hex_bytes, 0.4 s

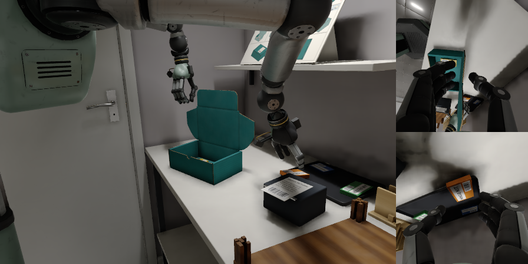R 297 324 809, 40 89 23, -19 -17 97, 65, tips 0 -42 145, 23 41 146, 0 41 146, -23 40 146. L -54 149 1111, 9 99 -9, 72 0 70, 25, tips 0 23 145, 23 -21 147, 0 -20 146, -23 -21 147. Base. Camera 1186, -1 26 97, 100 6 0

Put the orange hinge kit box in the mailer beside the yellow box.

7B77E392F83380E84379C800800800800800800800800800800800800800800800800800800CC0800800800800800800800800800800800800800800800
